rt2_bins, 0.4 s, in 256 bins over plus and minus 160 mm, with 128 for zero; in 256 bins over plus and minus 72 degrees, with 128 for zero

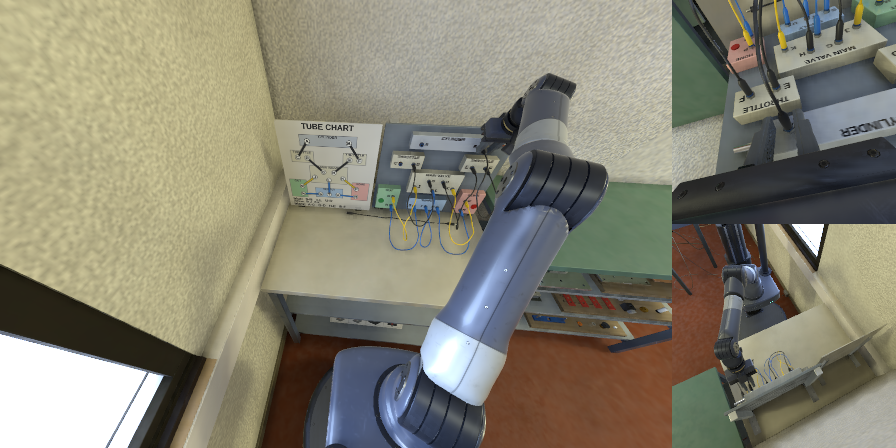R 715 -238 1110, 50 1 -86, -2 100 0, 24. Camera 20 161 1486, 66 7 -75, 11 -99 0

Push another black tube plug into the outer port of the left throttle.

0 102 132 153 128 128 128 200
